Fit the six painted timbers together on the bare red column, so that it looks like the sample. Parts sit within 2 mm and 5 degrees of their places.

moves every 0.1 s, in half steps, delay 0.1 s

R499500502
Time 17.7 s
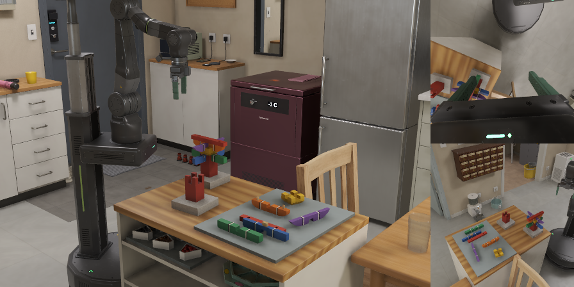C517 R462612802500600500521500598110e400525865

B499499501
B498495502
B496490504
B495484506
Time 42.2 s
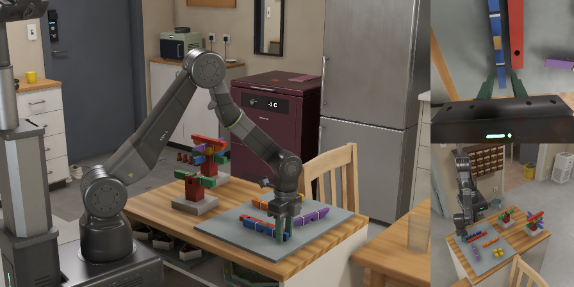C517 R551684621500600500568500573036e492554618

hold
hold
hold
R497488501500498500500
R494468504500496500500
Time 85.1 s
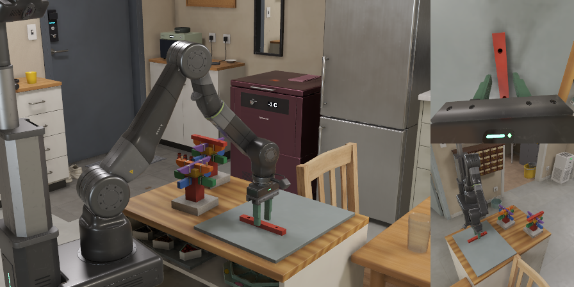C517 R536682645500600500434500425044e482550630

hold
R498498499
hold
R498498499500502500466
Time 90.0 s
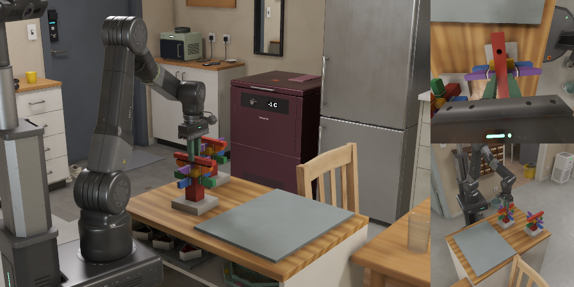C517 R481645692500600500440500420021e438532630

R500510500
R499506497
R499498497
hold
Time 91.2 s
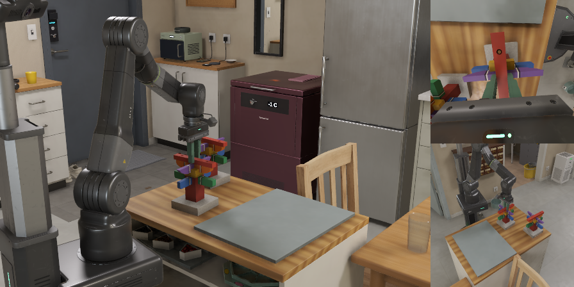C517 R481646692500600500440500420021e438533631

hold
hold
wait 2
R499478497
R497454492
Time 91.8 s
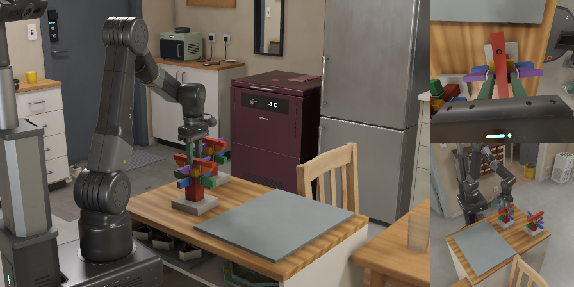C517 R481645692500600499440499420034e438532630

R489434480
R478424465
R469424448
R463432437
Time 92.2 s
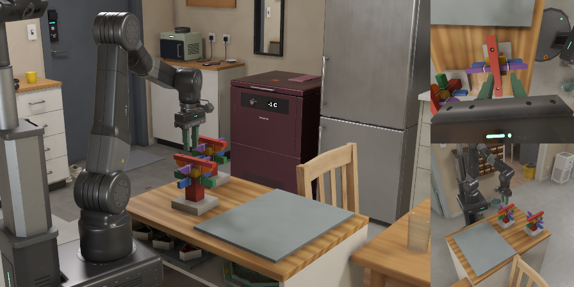C517 R477630685500600500440500420034e432528617

R464446440500500500500
R469458448
R478470463
R485480474
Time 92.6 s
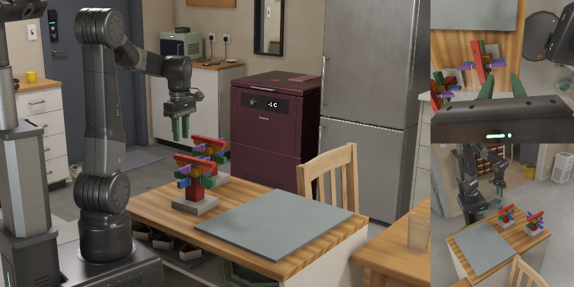C517 R471621675500600500440500420034e426526604

R492490488
hold
hold
hold
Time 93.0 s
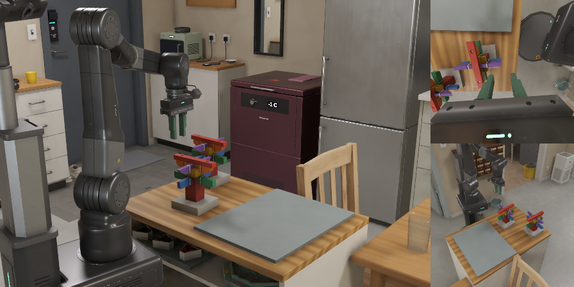C517 R469619673500600500440500420034e425525600

hold
hold
hold
hold
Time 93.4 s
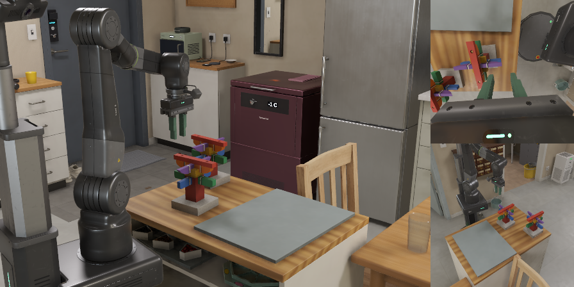C517 R470619673500600500440500420034e425525600

hold
hold
hold
hold
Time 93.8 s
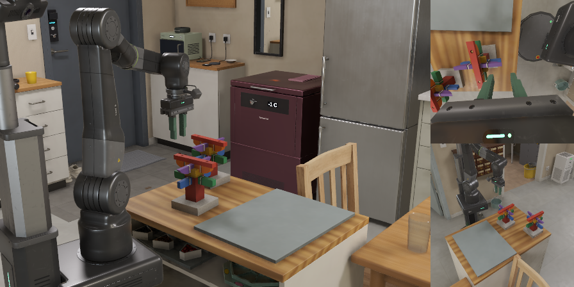C517 R470619673500600500440500420034e425525600

done
